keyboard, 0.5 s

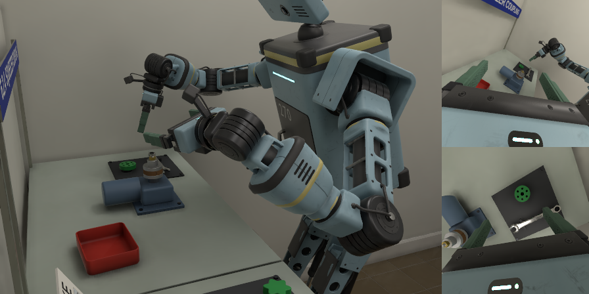R -269 388 1439, -30 95 -4, -12 1 99, 110. L -100 239 877, -63 13 76, 73 -24 64, 110. Base. Camera 570, 0 31 95, 100 0 0

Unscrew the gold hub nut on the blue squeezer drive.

L> a45 f50 w110 k2 e8 l20
